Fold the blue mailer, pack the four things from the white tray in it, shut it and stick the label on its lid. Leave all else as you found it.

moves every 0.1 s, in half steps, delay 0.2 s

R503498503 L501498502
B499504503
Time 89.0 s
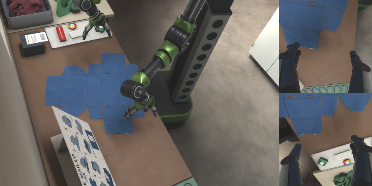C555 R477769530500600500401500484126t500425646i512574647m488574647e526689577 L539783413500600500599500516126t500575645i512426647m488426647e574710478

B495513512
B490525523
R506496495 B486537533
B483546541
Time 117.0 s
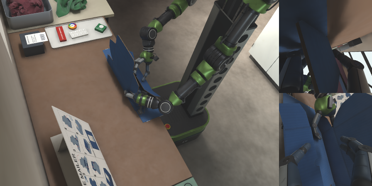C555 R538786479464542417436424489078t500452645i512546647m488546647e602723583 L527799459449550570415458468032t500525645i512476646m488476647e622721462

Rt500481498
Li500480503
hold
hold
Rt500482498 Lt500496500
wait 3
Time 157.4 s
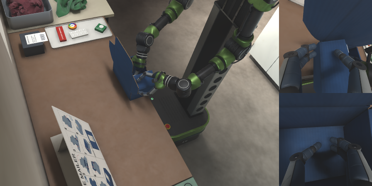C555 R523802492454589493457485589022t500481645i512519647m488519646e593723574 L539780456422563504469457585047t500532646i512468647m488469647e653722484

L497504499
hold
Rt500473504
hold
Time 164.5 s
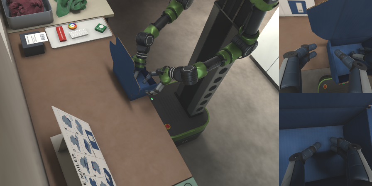C555 R523802492454589493457485589023t500479645i512519647m488519646e593723574 L547772449429569485479499598047t500533646i512469646m488469646e659720489

L509468408490530518500
L504480437492520512500
Rt500478505
L498498486
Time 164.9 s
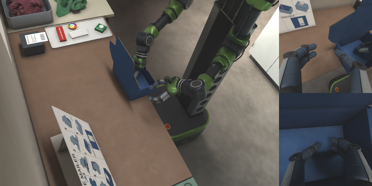C555 R523802492454589493457485589023t500479645i512519647m488519646e593723574 L551765433420561499501503600047t500533646i512468646m488469646e647722484

L498500495
hold
hold
hold
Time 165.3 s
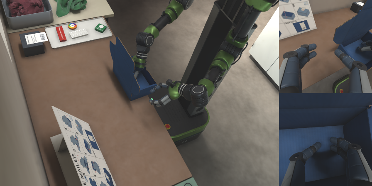C555 R523802492454589493457485589022t500480646i512519647m488519646e593723574 L552763429419558501505505600047t500533646i512468646m488469646e644723481

Rt500477504
L497504497
hold
hold
L497504499
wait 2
L465502505504514505500
L432500511509528509500
L403498518511540515500
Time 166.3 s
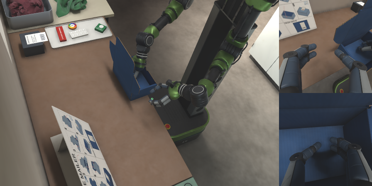C555 R523802492454589493457485589022t500480646i512519647m488519646e593723574 L551764429419558502506505600047t500533646i512468646m488469646e644723480

Rt500477504 L398498527511542515500
L417498540509534511500
Rt500476504 L444498554507524506500
L468500559505512502500
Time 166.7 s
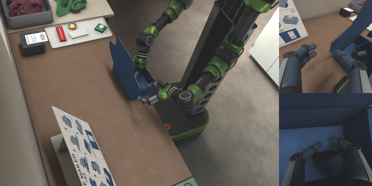C555 R523802492454589493457485589022t500480646i512519647m488519646e593723574 L537763433417552521525501597047t500533646i512468646m488469646e636723470

L480500557504506498500
L489502547
L497502537
L515502528501498502500
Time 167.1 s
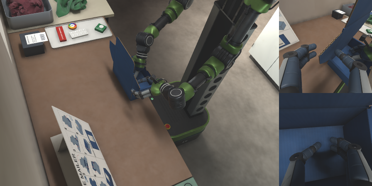C555 R523802492454589493457485589022t500480646i512519647m488519646e593723574 L532763442418550529533499595047t500533646i512468646m488469646e633723468

L534502526500496504500
L554504531499490507500
L561506538498486510500
L555506552497482512500
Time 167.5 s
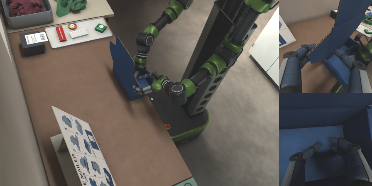C555 R523802492454589493456485589022t500480646i512519647m488519646e593723574 L535763448418549528532499595048t500533646i512468646m488468646e637723472

L539506566495482513500
L514502579496486515500
L493500585499490516500m500506499
L466498579498492519500m500508499
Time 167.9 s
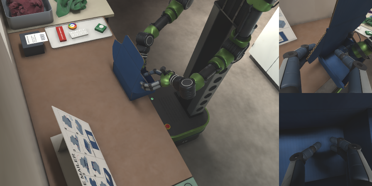C555 R523802492454589493457485589022t500480646i512519647m488519646e593723574 L543764456412544519522503597051t500533646i512468646m488462647e649722483

Rt500475503 L441500569495490518500i500505500m500508499
L421502554490482518500i500510500
L411506541488474517500i500517499m500501500
Rt500475504 L404510520489476514500i500513499m500499501
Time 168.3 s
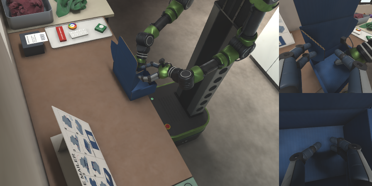C555 R523802491454589493457485589022t500480645i512519647m488519646e593723574 L538763467407536512515507599052t500533646i512459647m488469646e658721486

Rt500476504 L404514502492484512500i500509499m500498501
L426512492495494509500i500505499
L452510491m500499500
L477506493i500496501
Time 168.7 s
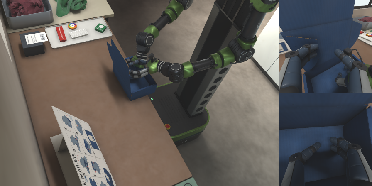C555 R523802492454588493457485589023t500479645i512519647m488519646e593723574 L523764471404528499503513599045t500533646i512474646m488469647e656722480

Li500494501
Rt500477505
hold
hold
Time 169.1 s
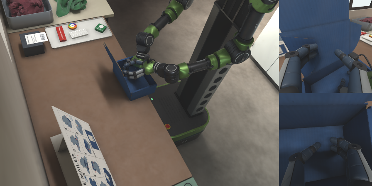C555 R523802492454589493457485589023t500479645i512519647m488519646e593723574 L519765470404527498502514599046t500533646i512471647m488468646e651722478

Rt500477504 Li500499500
Lm500499500
Rt500477504
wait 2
Rt500478504 L497502499m500499501
L504500500502502499500
L537494499505510496500
L571488496508518490500
L599488486510522484500m500498501
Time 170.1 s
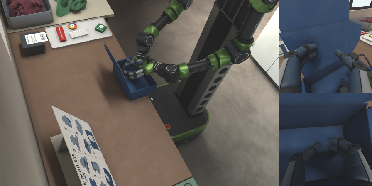C555 R523802492454589493457485589023t500479646i512519647m488519646e593723574 L520765470404527498502514599047t500533646i512469647m488468646e651722478

L605490470511520482500
L591496443511516480500m500500499
L571500424507512477500i500499500m500501499
L549502434508504470500
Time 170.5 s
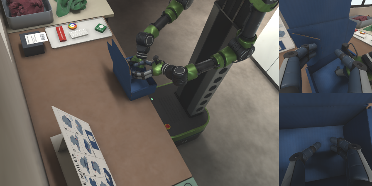C555 R523802492454589492457485589023t500479646i512519647m488519646e593723574 L533763469406533509513509599048t500533646i512469646m488467647e657721483

L536504459508498459500
L541504492514488443500
L548502513516482429500
L553502524517480426500
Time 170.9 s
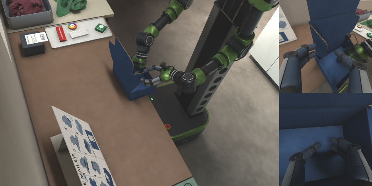C555 R523802492454589493457485589023t500479646i512519647m488519646e593723574 L543763459412546515518502598048t500533646i512468647m488468646e654721486

L548502522514480434500
L531502514510486454500
L516502506
hold
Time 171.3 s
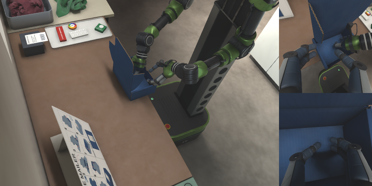C555 R523802492454589492457485589023t500479646i512519647m488519646e593723574 L551764462434574512506489599048t500533646i512468647m488468646e657721487

hold
L497502499
hold
R504514505t500469502i500508500m500508500 Lt500491500i500508500m500508500
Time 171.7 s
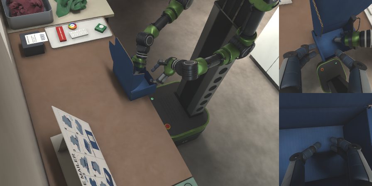C555 R523802492454589493457485589023t500479646i512519647m488519646e593723574 L554764463442581512501487599048t500533646i512468647m488468646e657721486

R506482504506498499500t500463500i500512500m500513500 Lt500488500i500512500m500512500
R508450503t500461499 L492508502500492500500t500492500i500508500m500508500
R509420505500498500500t500469497 L484518509500478500500t500493498i500505499m500505499
R509398516484498503500t500501499 L470534520498458501500t500497500i500503500m500502500
R514396540460498505500t500520500 L456552533494436501500t500493498i500505499m500504499
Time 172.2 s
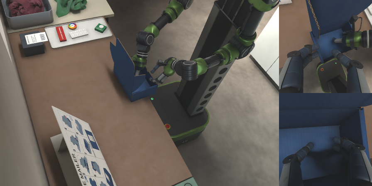C555 R524800492455589494456484588061t500451647i512529647m488528647e594724575 L553765463442581511500486599029t500523646i512477647m488477646e658721486

R508408560450496510500t500524501 L448564539487430500500t500487495i500510497m500510497
R491424572451492518500 L442572542480438496500t500499500i500501500m500501500
R468442579462486524500t500508500 L440576541475458485500t500505502m500499501
R446456589476476529500 L434578539472476467500i500496502
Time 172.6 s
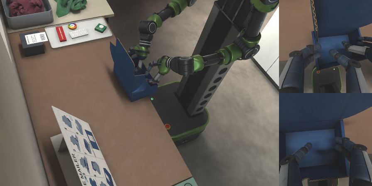C555 R525784496454586480455497589055t500459646i512531647m488532647e603723584 L547772466443582492472490595016t500515643i512483645m488482645e664720483

R431466593486466531500 L442582533475488459500m500498501
R422468599491460533500 L457590522482496464500
R417468597492456530500 L477594513489498476500
R416462596492454526500 L493590508494500487500
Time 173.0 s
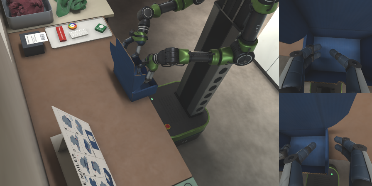C555 R518775509446574460444505583048t500467646i512531647m488532647e614721585 L537785472459586470455509589021t500520645i512481646m488481646e654722474

R422458589492456521500 L502576504
R426458578492458517500 L503556501
R442466560494466511500 L503538501
R462480537
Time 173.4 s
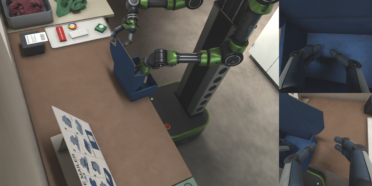C555 R505769524448564443425499566048t500467646i512531647m488532647e606723576 L535800473468588465455518588022t500520645i512481647m488481646e643723474

R483492516499490503500 Lt500504502
Lt500506503
Lt500507503
Lt500508504m500501501
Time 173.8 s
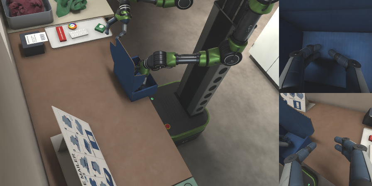C555 R498765532454559433416496554048t500467646i512531647m488532647e594723575 L534802474467588466455518588018t500516643i512481647m488480646e642723474

Lt500509504
Lt500510504m500501501
Lt500511504
R501498497 Lm500501500
Lt500512504
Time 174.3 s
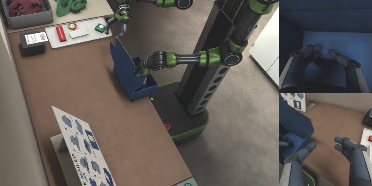C555 R498765532454559434416496554048t500467646i512531647m488532647e594723575 L534802474467588466455517588018t500516644i512481647m488481647e642723474

Lt500513504
Lt500514504
Lt500515505
hold
R498500495500498500500 Lt500516505
R486500469494486501500 Lt500517505
R474500439488474499500
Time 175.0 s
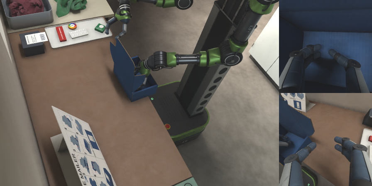C555 R498765531454559434416496554048t500467646i512531647m488532647e594723575 L534802474467588466455517588019t500517644i512481647m488481647e642723474

R464500411482462499500 Lt500518504m500499500
R467498399481458498500 Lt500518504
R485498404484464499500 Lt500519504
R507498415490476498500
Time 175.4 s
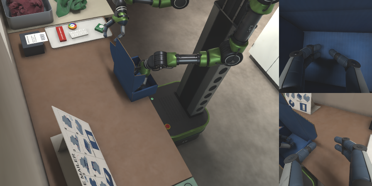C555 R495765524462556426411499545048t500467646i512531647m488532647e586723575 L534802474467588466455517588019t500517645i512481647m488481647e642723474

R527498433495486498500 Lt500520504
R537498446 Lt500521505
R535498460499496498500 Lt500522505
R531498471
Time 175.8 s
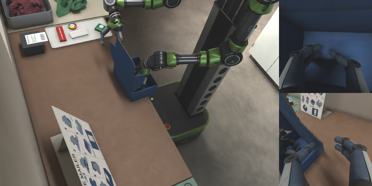C555 R495764509475550417405502530048t500467646i512531647m488532647e575721572 L534802474467588466455517588020t500517645i512481647m488480647e643723474

R530498489500500500500 Lt500522504
R536500506498504501500 L504522498t500523504
R550502523497508503500
R565504532494512507500
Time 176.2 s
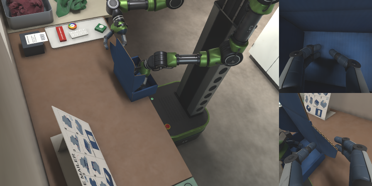C555 R500764504477550417404503528048t500467646i512531647m488532647e579722572 L534802473467588466455517588020t500518645i512481647m488480647e642723474

R576504522493518510500 Lt500524504
R579506504492522512500
R577504476491524515500m500498500 Lt500524504
R570502451490524518500m500495500 Lt500525504
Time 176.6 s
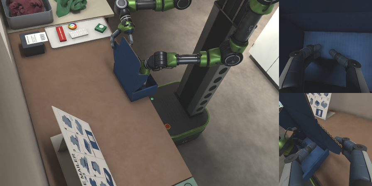C555 R511764508469547417406500535049t500467646i512531647m488535647e598723576 L534802473467588466455517588021t500519645i512481647m488480647e643723474

R552498430488520517500m500492500
R532496417488516517500i500498499m500491499
R509498410489512514500i500494499 Lt500526504
R491502407491510515500i500489499
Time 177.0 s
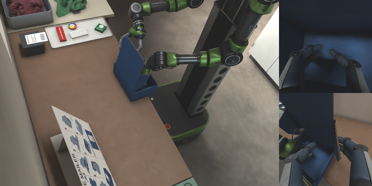C555 R520764502456540420412494546053t500467646i512537647m488535647e609722580 L534802473467588466455517588021t500519645i512481647m488480647e642723474

R466508410493510514500i500487499m500499500
R449512418495508513500i500489498m500502500 Lt500526504
R449512436495506509500 Lt500526504
R461510458496504506500m500503500
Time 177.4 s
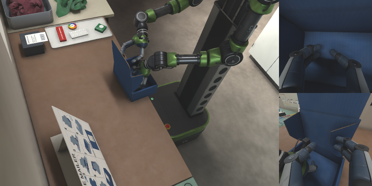C555 R520764488447532422416490553047t500467646i512533647m488529646e607722582 L534802473467588466455517588022t500520645i512481647m488480647e642723474

R477506478i500501501
R487504491i500504502
Ri500505502 Lt500526504
Rm500502501
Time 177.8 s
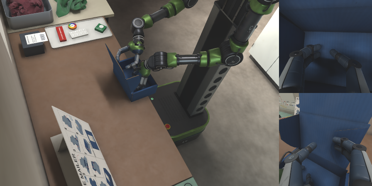C555 R514765480443528423418487556044t500468646i512527645m488531646e600723578 L534802473466588467455516588022t500520645i512481647m488480647e643723474

Ri500502500
Rt500498499
R497502497
Rt500498500
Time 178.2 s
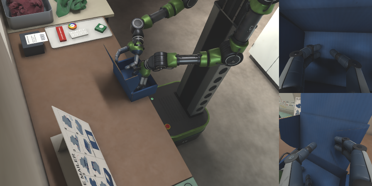C555 R513766480443528423418487556046t500468646i512531647m488531646e599723578 L534802473466588467455516588022t500520645i512481647m488480647e643723474

Rm500503502 Lt500527504
hold
hold
R499502503t500498500
R515496524503496497500
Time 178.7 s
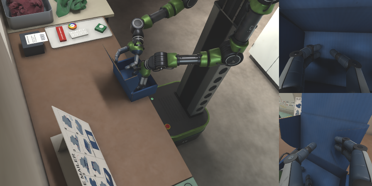C555 R513766480443528423418487556047t500467645i512532647m488531647e599723578 L534802473466588467455516588022t500520645i512481647m488480647e643723474

R534492550503494492500
R545488579506490489500
R542488597509488485500t500501500m500503500
R516492607510484482500m500500499
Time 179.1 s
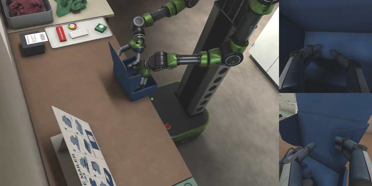C555 R517765484445530422417489554049t500466645i512531647m488532648e602723580 L534802473466588467455516588023t500520645i512481647m488480647e643723474

R490498608512484479500m500499499
R476502588517486475500m500498499
R483502563523494469500
R509504544532508459500
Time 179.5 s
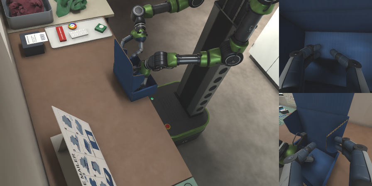C555 R519764502456541420411495546048t500467645i512531647m488532647e608722579 L534802473466588466455517588023t500520646i512481647m488480647e642723474

R534504535542520452500
R552504531544528451500
R550504528541530455500
R535502519528522470500
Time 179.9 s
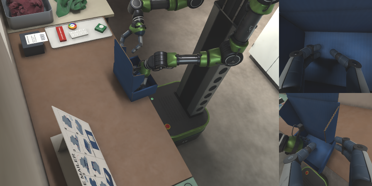C555 R522765508463562431414505550048t500467645i512531647m488532647e608722579 L534802473466588466455517588023t500520646i512481647m488480647e643723474

hold
R504502505
hold
Lt500526504
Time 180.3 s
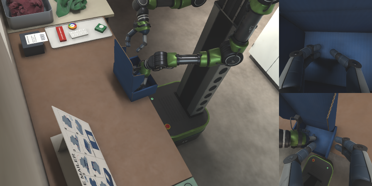C555 R528765511467577445421510561048t500467645i512531647m488532647e613721581 L534802473466588466455517588023t500520646i512481647m488480647e642723474

hold
hold
hold
R494504501
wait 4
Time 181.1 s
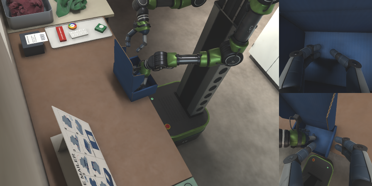C555 R528765512467577445421510561048t500467645i512531647m488532647e613721581 L534802473466588466455517588023t500520646i512481647m488480647e643723474

R475514512505504496500t500492500i500509500m500509500 L503514501t500535501i500492500m500492500
R451528522508506494500t500483500i500517500m500517500 L501504502499500498500t500542499i500487500m500488500
R424540537514510492500t500479500i500522500m500522500 L491498509498496510500t500542498i500489500
R412548547517512490500t500484500 L476498515495492528500
R399550562521516488500 L453498522493486552500t500514498i500499500m500498500
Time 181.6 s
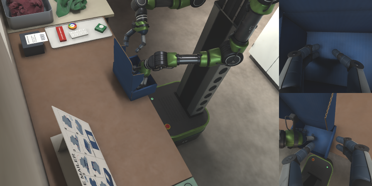C555 R525767513468579447423510562063t500460645i512539647m488539647e610722580 L534801473466588466455517588040t500531646i512475647m488475647e643723474

R393550573522518486500t500497500 L436496525491482568500t500481500i500506499m500506499
R391546585524520485500 L437492516494486558500t500463498i500513497m500513497
R393540593525520482500 L445492501495492537500t500458493i500519494m500519494
R397534602525520482500 L445494486499498518500t500504500i500494501m500494501
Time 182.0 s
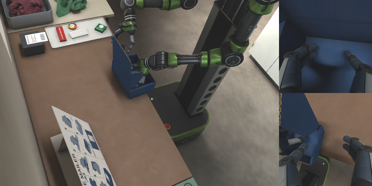C555 R509775522469585458428508569093t500444646i512554647m488554647e598723576 L527801476451578461447508584068t500555645i512470647m488470647e644723474

R401528607525520482500 L438496475499502507500t500509503
R407520615524520480500 L432498472501506502500t500507503i500488503m500488503
R415512622524520480500 L428498472t500499501i500494501m500494501
R422506628521520479500 L429498471500506500500t500498500
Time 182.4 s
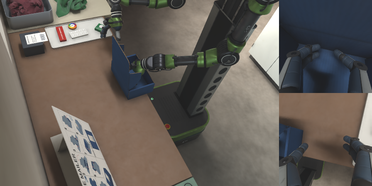C555 R492782538475593472437506577094t500444646i512555647m488555647e580722574 L518800475440568459443500582043t500534645i512474646m488474646e638723474

R430500631521520479500 L432498472500506500500
R438494629519520480500 L439498473500506500500
R449488620518518481500 L448498478
R468490585513514485500 L467498485
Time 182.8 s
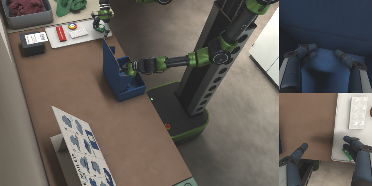C555 R477784561485598487447503585094t500444646i512555647m488555647e560717578 L505800469438568461446500584047t500533646i512469647m488469647e624722474

R486492546
hold
hold
hold
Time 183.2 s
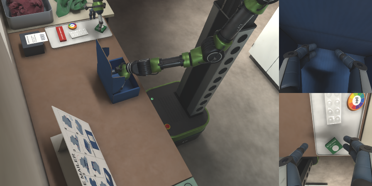C555 R472783574492600494454501589094t500444646i512555647m488555647e553714581 L499800467438568462448500585047t500533646i512469647m488469647e620721474

hold
hold
L503498501
R504496498 L505496502
